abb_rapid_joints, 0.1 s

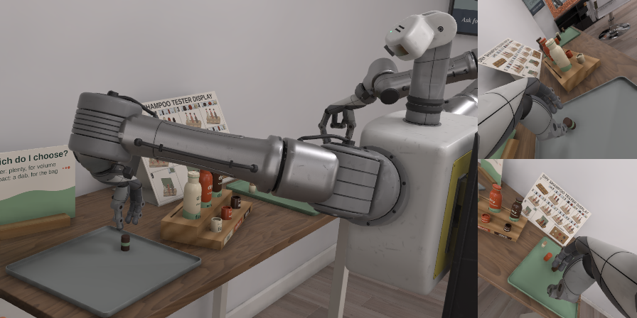R joints 59 127 -71 138 80 -36 41, 446 -502 1052, 0 0 -100, 100 1 0, 37, tips 14 24 134, 26 77 136, 7 78 136, -11 44 71. L joints 89 54 -93 95 120 -39 -36, 671 114 917, 0 -1 -100, -19 98 -1, 30, tips 15 -28 134, 26 -74 135, 6 -74 135, -11 -43 71. Torso joints 681. Base. Camera -295 1131 1497, 52 -80 -28, -82 -56 7
T_ROB_R: MoveAbsJ [59.2,127.2,-70.6,138.0,80.0,-35.9,40.8], vmax, fine, tool0;
T_ROB_R: g_MoveTo 37.0;
T_ROB_R: Set_thumb [14.2,24.3,134.2];
T_ROB_R: Set_index [25.9,77.5,135.9];
T_ROB_R: Set_middle [6.9,77.6,135.7];
T_ROB_R: Set_ring [-10.8,43.5,71.0];
T_ROB_L: MoveAbsJ [89.1,54.3,-93.1,95.2,120.4,-38.8,-35.7], vmax, fine, tool0;
T_ROB_L: g_MoveTo 29.7;
T_ROB_L: Set_thumb [14.8,-28.0,134.5];
T_ROB_L: Set_index [26.0,-73.8,135.1];
T_ROB_L: Set_middle [6.5,-73.9,135.5];
T_ROB_L: Set_ring [-10.6,-43.2,70.8];
Set_torso [681.0];
Set_base [0.0,0.0,0.0];

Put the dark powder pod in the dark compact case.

T_ROB_R: MoveAbsJ [59.3,127.2,-70.4,138.0,80.4,-36.1,40.6], vmax, fine, tool0;
T_ROB_R: g_MoveTo 37.3;
T_ROB_R: Set_thumb [14.1,24.4,134.1];
T_ROB_R: Set_index [25.8,78.2,135.9];
T_ROB_R: Set_middle [7.7,78.0,135.6];
T_ROB_R: Set_ring [-10.8,43.5,70.7];
T_ROB_L: MoveAbsJ [89.5,54.4,-94.2,95.8,119.5,-37.4,-34.7], vmax, fine, tool0;
T_ROB_L: g_MoveTo 29.6;
T_ROB_L: Set_thumb [15.2,-28.0,134.5];
T_ROB_L: Set_index [26.0,-74.0,135.1];
T_ROB_L: Set_middle [6.4,-73.9,135.5];
T_ROB_L: Set_ring [-10.6,-43.1,70.5];
Set_torso [679.4];
Set_base [0.0,-0.1,0.0];
